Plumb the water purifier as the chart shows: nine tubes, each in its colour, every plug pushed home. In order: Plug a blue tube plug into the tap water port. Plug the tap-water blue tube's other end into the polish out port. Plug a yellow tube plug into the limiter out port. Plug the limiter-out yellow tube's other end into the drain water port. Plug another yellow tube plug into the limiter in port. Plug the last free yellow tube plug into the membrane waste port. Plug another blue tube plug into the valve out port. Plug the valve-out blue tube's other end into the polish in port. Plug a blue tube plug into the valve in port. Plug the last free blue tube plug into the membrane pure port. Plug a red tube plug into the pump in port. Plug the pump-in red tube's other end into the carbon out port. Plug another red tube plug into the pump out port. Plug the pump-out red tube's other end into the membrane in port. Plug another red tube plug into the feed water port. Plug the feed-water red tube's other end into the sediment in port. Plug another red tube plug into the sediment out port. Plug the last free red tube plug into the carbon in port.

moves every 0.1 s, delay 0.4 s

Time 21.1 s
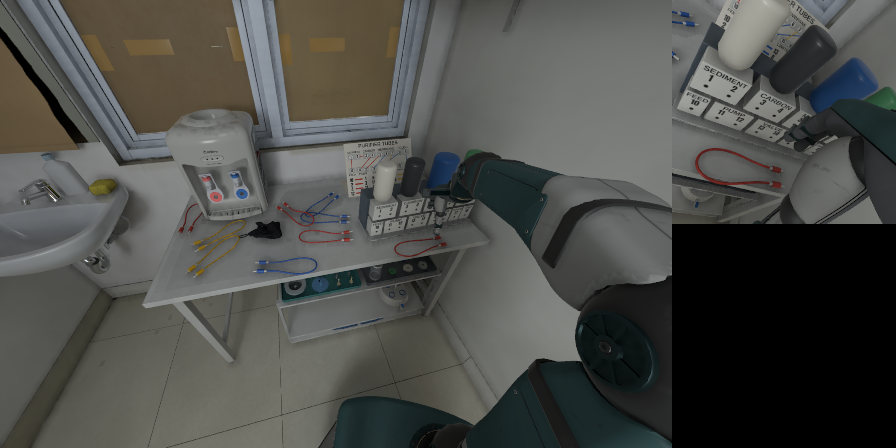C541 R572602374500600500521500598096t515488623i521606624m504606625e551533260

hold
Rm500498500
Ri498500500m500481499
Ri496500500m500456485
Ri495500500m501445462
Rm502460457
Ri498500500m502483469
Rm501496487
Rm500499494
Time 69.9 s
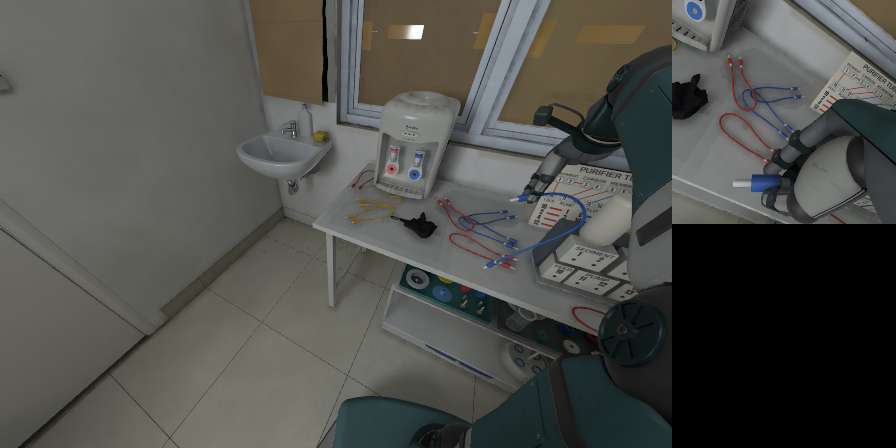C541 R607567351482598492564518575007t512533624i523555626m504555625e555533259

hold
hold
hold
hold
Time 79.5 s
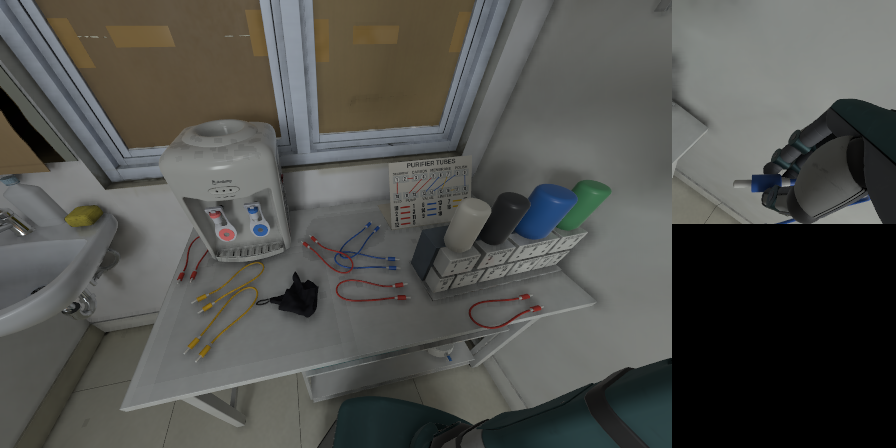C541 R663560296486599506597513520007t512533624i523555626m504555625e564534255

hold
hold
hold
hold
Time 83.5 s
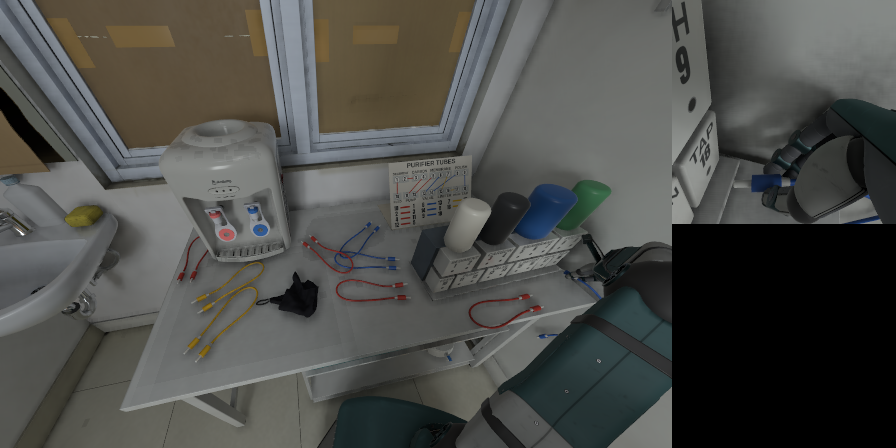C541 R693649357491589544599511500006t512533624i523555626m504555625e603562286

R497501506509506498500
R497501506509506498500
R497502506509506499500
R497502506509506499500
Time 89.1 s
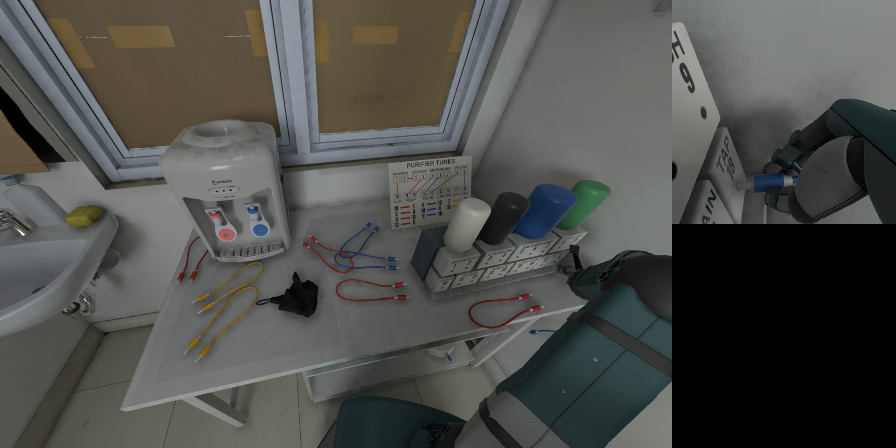C541 R690649363511567574599502484006t510535623i523555627m504556626e600560287

R503503502494500508500
R505503501493500509500
R505504500494501509500
R504503501496500506500
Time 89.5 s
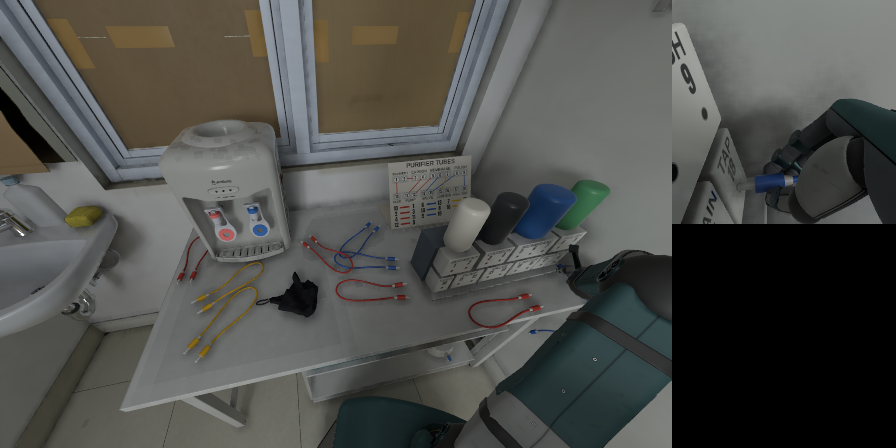C541 R690649363510567573599503484006t510535623i523555627m504556626e600560287

R502501503
R500500504
R500500504
hold
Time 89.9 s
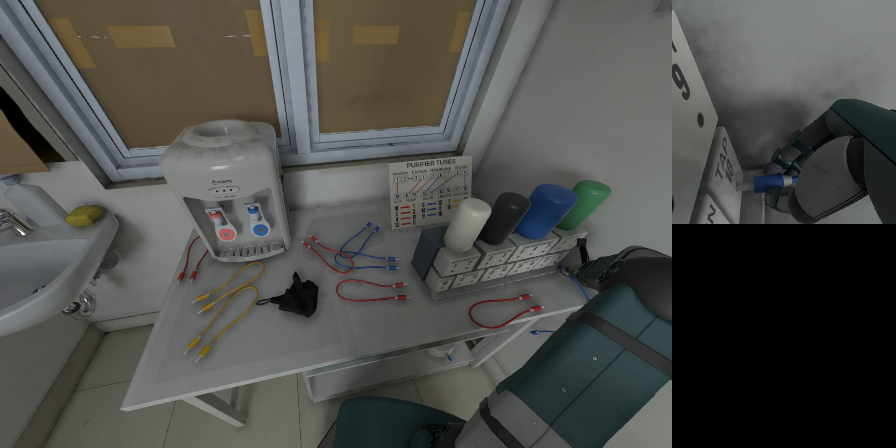C541 R692651363502574567597514482006t510535623i523555627m504556626e601561288

R499500503
hold
hold
hold
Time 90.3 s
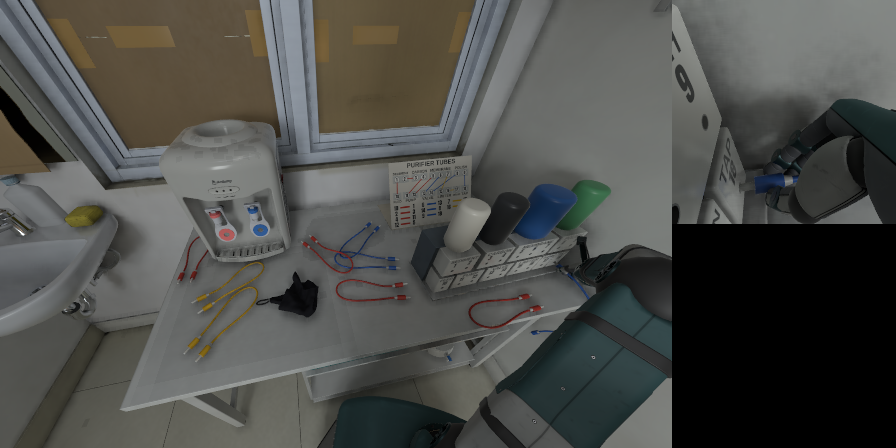C541 R692651364501575567597514483006t510535623i523555626m504556626e602562288

R500499500
R499498498501501500500
R499498496502502500500
R499498496502502499500
R499498498
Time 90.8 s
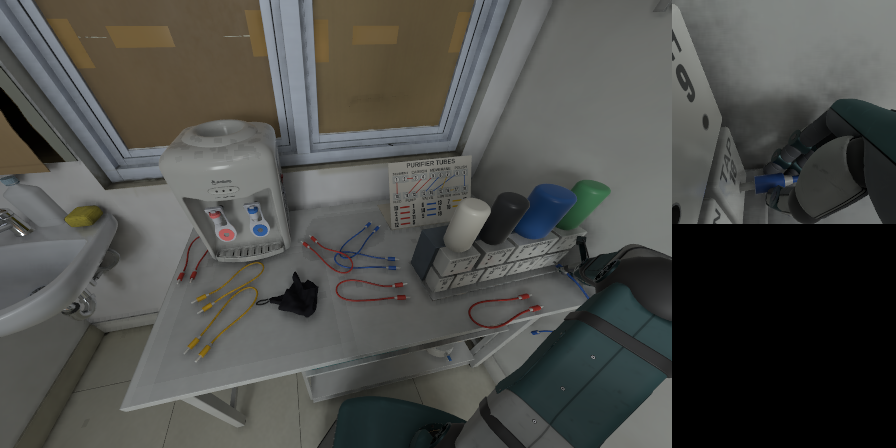C541 R692651365501575567597515483006t510535623i523555626m504556626e602562289

R499499501500500500500
R499499504
R499499505500499500500
R499499504
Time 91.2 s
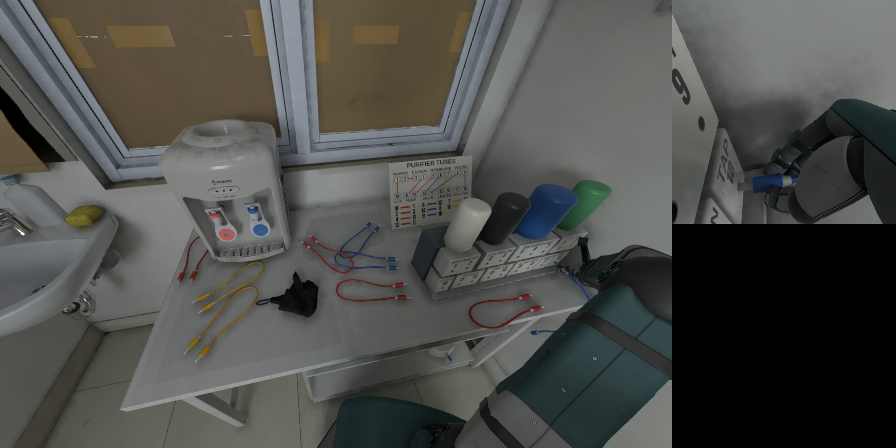C541 R691650363502573568597515481006t511535624i523555627m504555626e601561287

hold
hold
hold
R498499503t507523492i497481492m501491496
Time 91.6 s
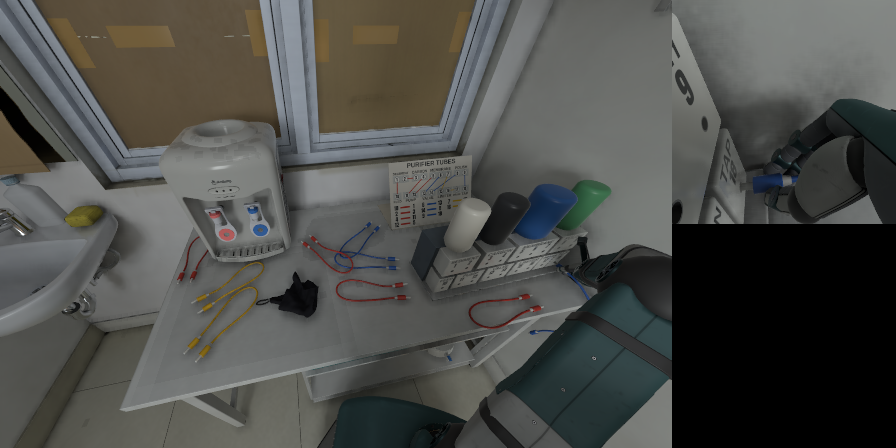C541 R691650364502573568597515482006t511535624i523555627m504555625e601561288

R496499504t507525490i497480491
R495499505t507525490m501490495
R495500507500499500500
R496500508i500477490
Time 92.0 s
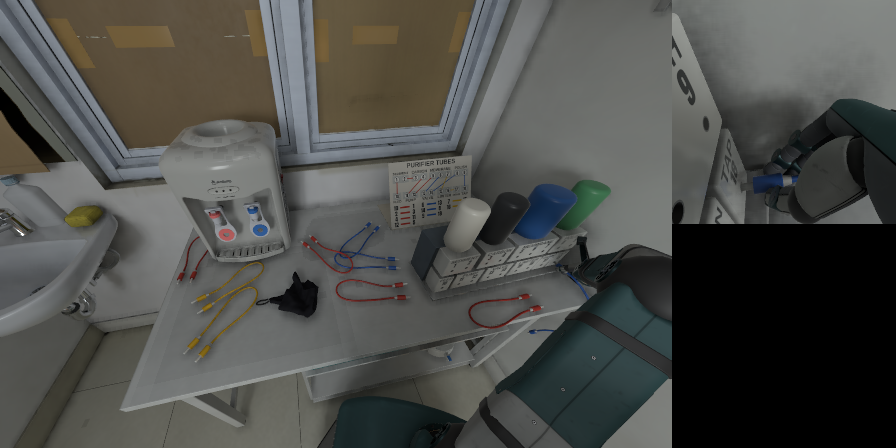C541 R691650364502573568597515482006t510535624i523555627m504555625e601561288

R497499509500499500500
R497499510
R497499509500499499500
Rt509521492i495476489
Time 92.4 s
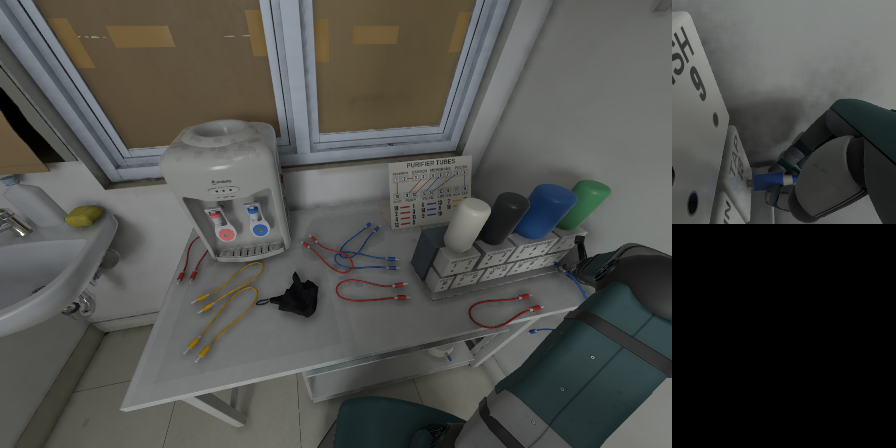C541 R690650365501573568597515482005t511536623i517557627m504554625e601561288

R497499507500499499500
R497499507
Rt512520492m500490495
hold
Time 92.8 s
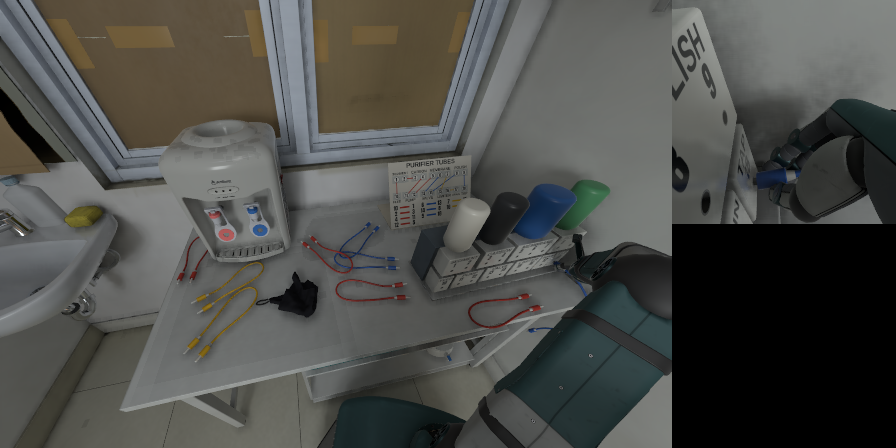C541 R689650367501573568597515483001t509540622i525557627m504554625e601562289

R498497504i498475489m500493497
hold
Rt513519493m501494497
hold
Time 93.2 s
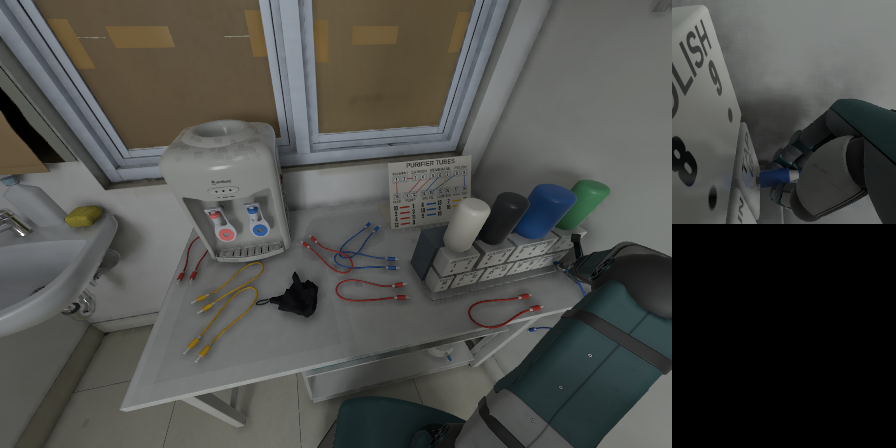C541 R689650368500573568598515484000t508541622i522557627m504553625e601562290

Rt514519493
hold
R498498503
Rt515519492
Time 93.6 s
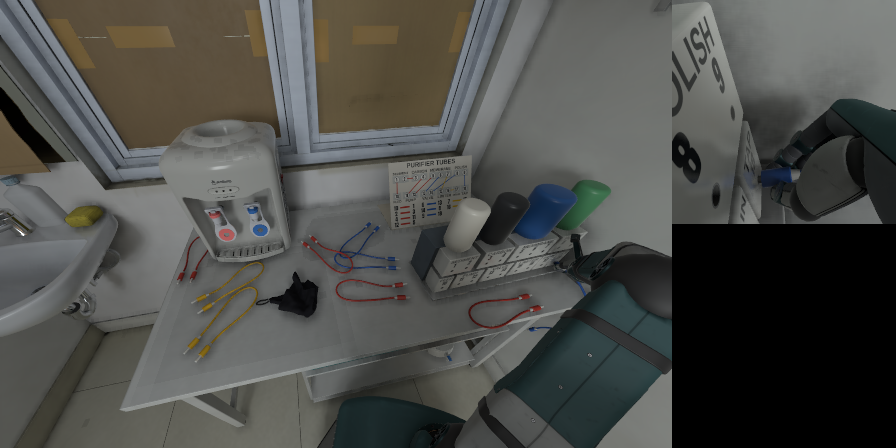C541 R689651368500573568598515484000t508541622i521557627m504551624e601562290

R497499504
R497498504
R496497503
R496496503
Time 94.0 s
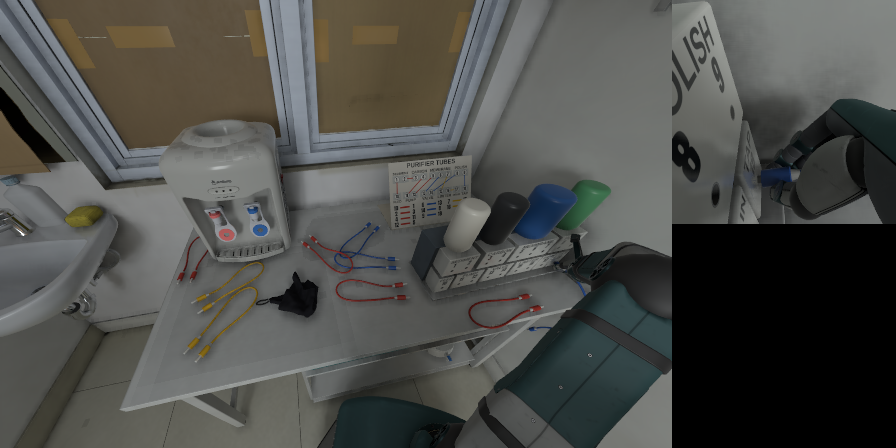C541 R689651368500573568598515484000t509541622i521557627m504551624e601562290

R497495503
R497494503t515518492
R498493504
hold
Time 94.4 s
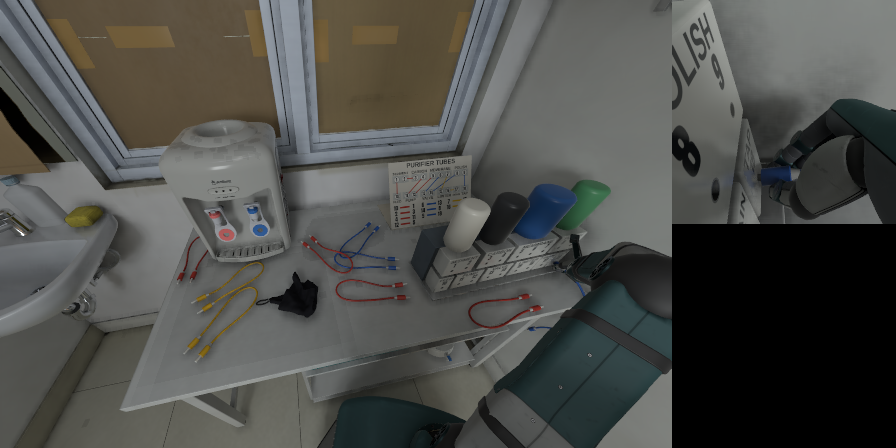C541 R688651368500573568598515484000t510541622i521557627m504551624e600562289

R499494504t507519492i499476490
R500495504
R500496504
R499497504
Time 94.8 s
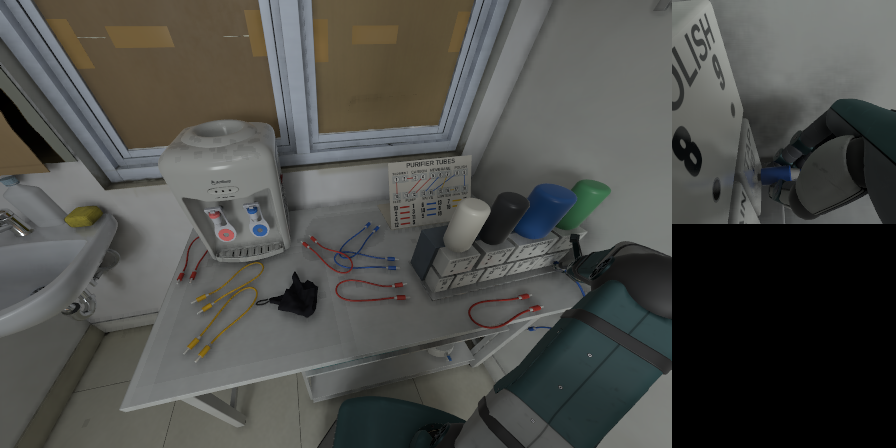C541 R688651368500573568598515484000t510541622i521558627m504551624e600562289

hold
R498497503
hold
hold
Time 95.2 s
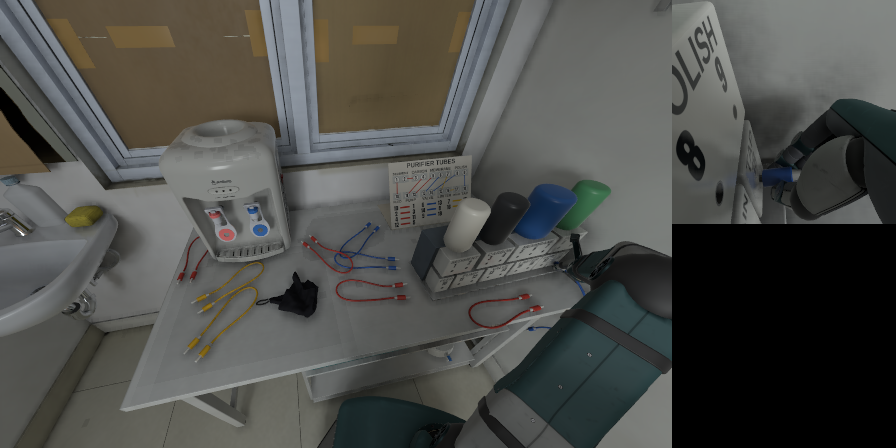C541 R689651368500573568598515484000t508541622i519557627m504551624e601562290

R498497502
R499497500t508514495i501482493m500495498
Rt503505498i501494498m500498499
Rt500499500i499501500m500501500
Rt499497500i498503500m500503500
Rt500495500i498504499m500505499
Rt504484501i500512497m500515500
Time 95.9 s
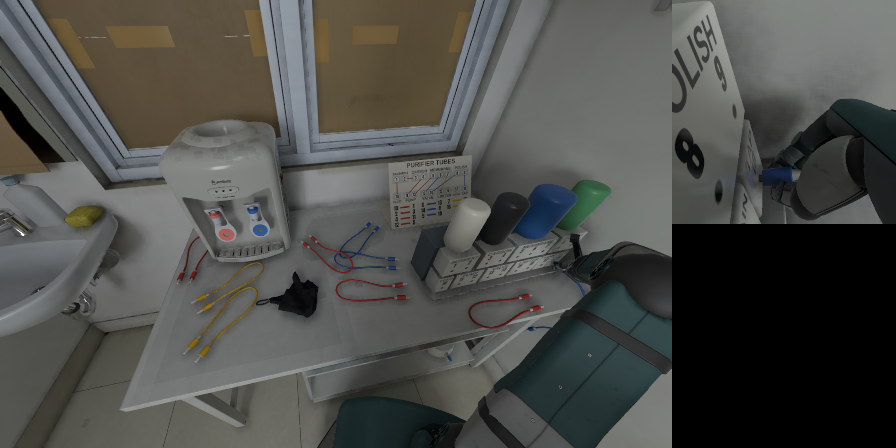C541 R689651368500573568598515484000t508541622i520557627m504552624e601562289

Rt506486502i501512497m501515500
Rt505492502i502507499m501514500
R500500499t505497501i502499500m500505500
R499500500t505497502i501496501m500499501
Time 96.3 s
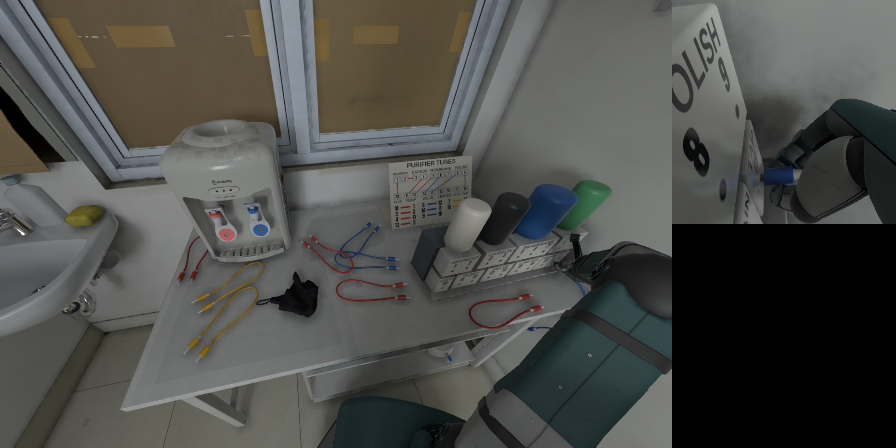C541 R689650368500573568598514484006t507538622i519562627m504556625e601562289

Rt506497501m500496500
Rt506497501m500497500
R500500501t507496501
hold
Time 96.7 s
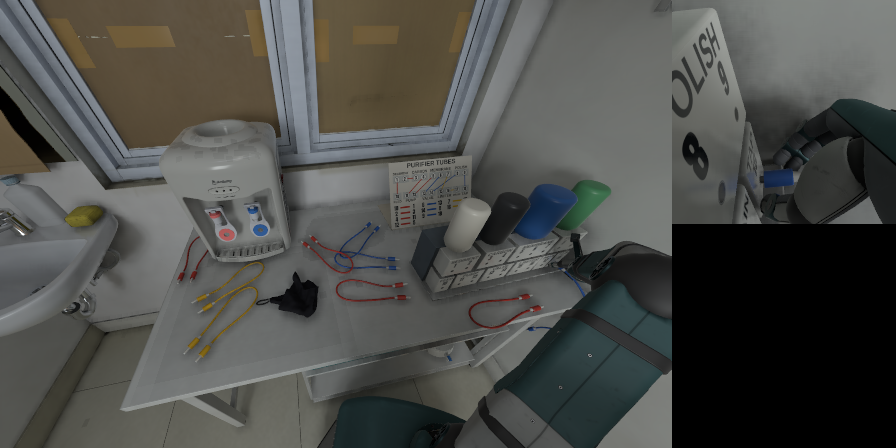C541 R689650368501573568598514484029t511528623i520571625m504572625e601562289

Rt508496501
Rt508495501
R501499501497497498500
R501499500494494496500t509495501
R501499500493493496500
R502498500493493495500
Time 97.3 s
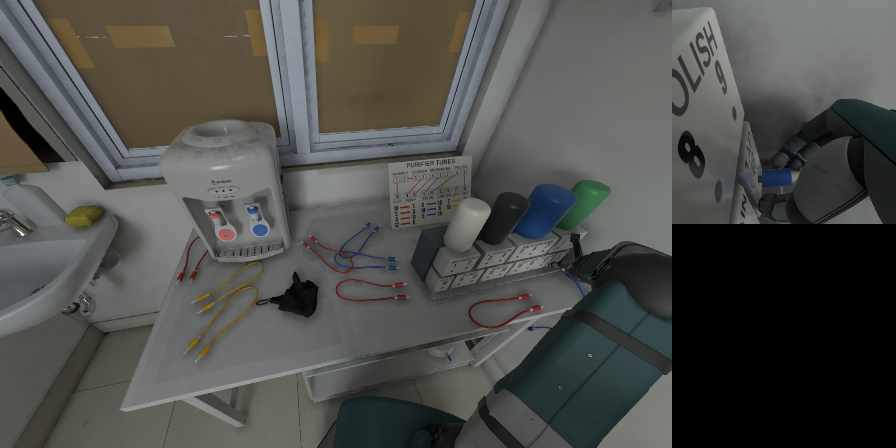C541 R689650368501573568598514484026t513527624i521568626m504568625e600562289

R502498500493492495500t506496501
R501499499493492495500t504497501
R501499499493492495500
R501499499493492496500t500498500
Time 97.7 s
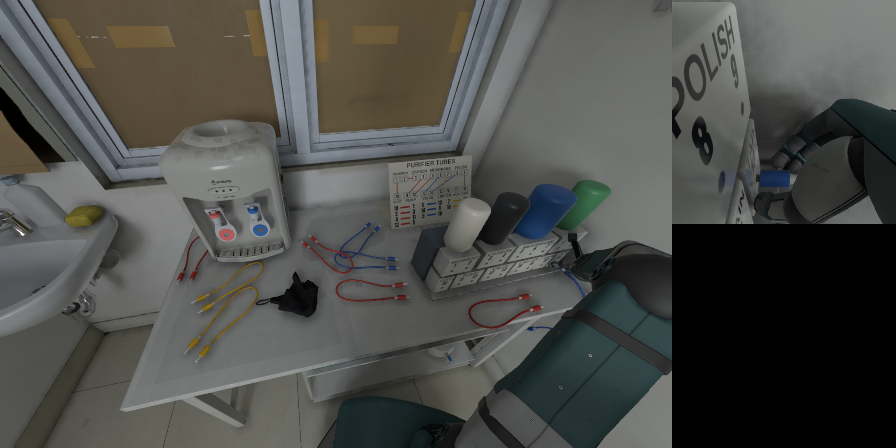C541 R689650367499579562599508492028t517526624i521568626m504568625e601562289

R501499498493492496500t496502500
R501500498493493496500t495503499
R501500499496495497500t496503499
hold
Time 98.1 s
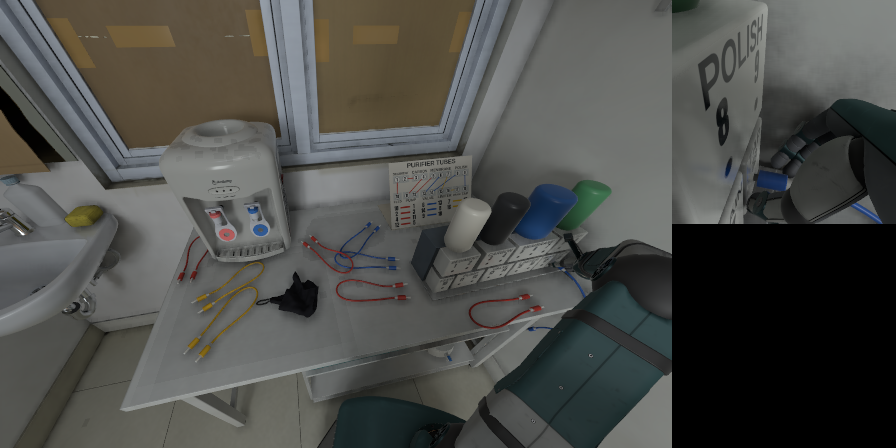C541 R690649366498585553600500503031t521522625i521568626m504568625e601562289

R500499500500500500500t499501500
Rt499504500i500494500m500496500
hold
Rt499505500i500494500m500495500
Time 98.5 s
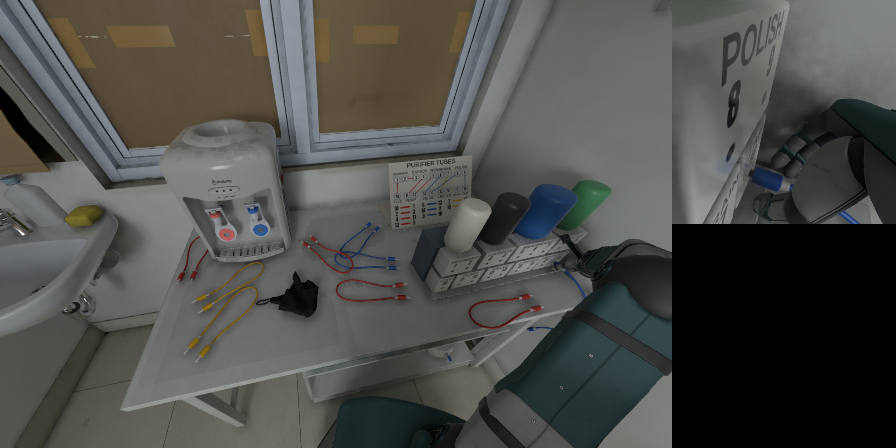C541 R690649366499589546599496512028t516525624i521568626m504568625e601562289

Rt500504500i500494500m500495500
Rt500504500i500494500m500495500
Rt500504500i500494500m500495500
Rt500502500i500499499m500495500
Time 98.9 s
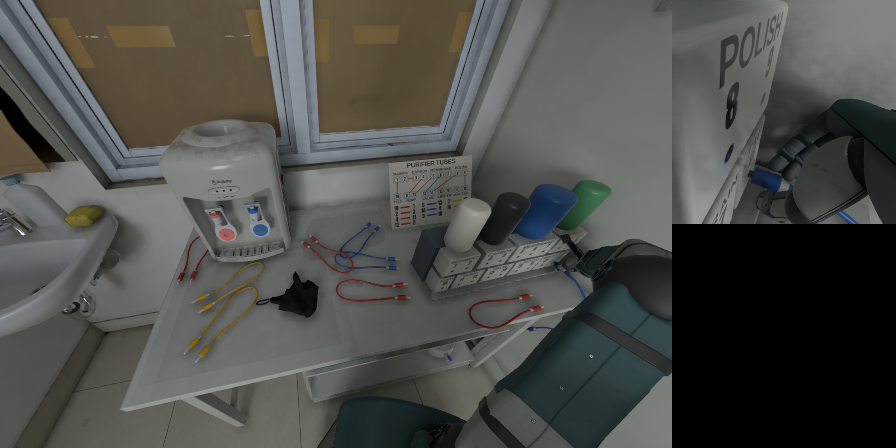C541 R690649365498589546599496511020t515529624i521563626m504564625e601562289

Rt500499500m500495500
Rm500495500
Rt500505499i500495499m500500499
Rt501510498i500493499m500500499
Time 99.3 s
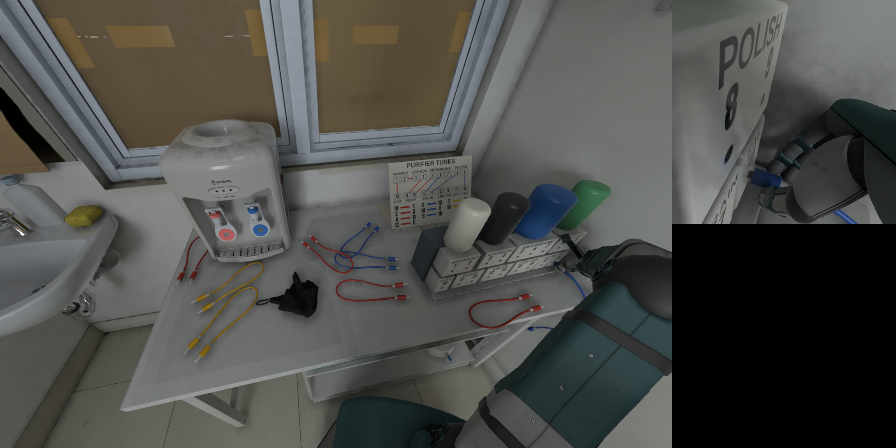C541 R690649366499589546599496511011t515532625i521559626m504558625e601562289

Rt501508498i500494499
hold
Rm500498499
hold
